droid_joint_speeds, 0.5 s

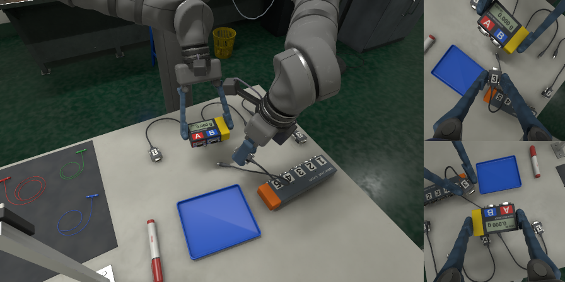R joints 93 3 -106 90 85 -80 105, 581 118 122, 48 12 -87, 24 -97 0, 102. L joints 88 21 -95 43 -109 110 -148, 667 201 129, -18 -18 -97, -72 69 0, 29. Camera 981 93 568, -63 6 -78, 7 100 2

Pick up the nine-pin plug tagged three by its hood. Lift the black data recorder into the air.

[-0.02, 0.08, 0.06, 0.01, 0.01, 0.20, -0.56, 0.25, 0.05, -0.01, -0.06, 0.17, 0.00, 0.05, -0.27, 1.00]
